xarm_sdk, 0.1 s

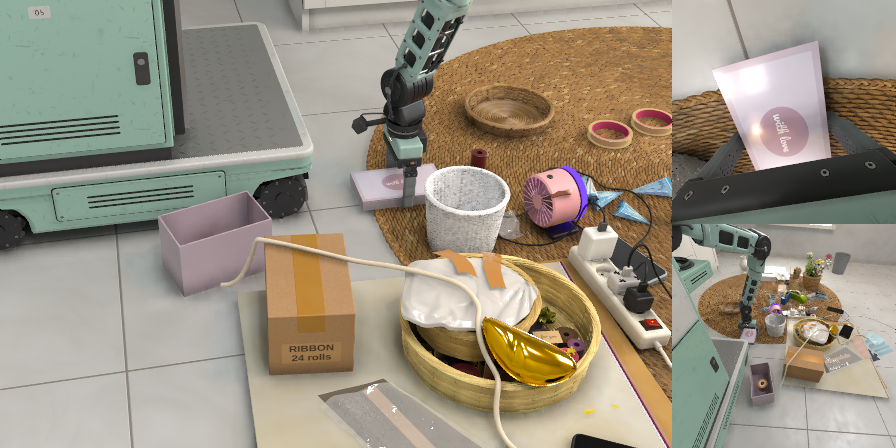R 501 -230 24, -1 0 -100, 1 100 0, 110. Camera 7 -1734 1072, 19 79 -59, 97 -22 2
arm.set_servo_cartesian([500.6, -230.2, 24.2, 179.9, -0.3, 179.5])
arm.set_gripper_position(848)

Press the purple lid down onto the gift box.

arm.set_servo_cartesian([500.5, -230.4, 24.2, 179.9, -0.3, 179.5])
arm.set_gripper_position(817)
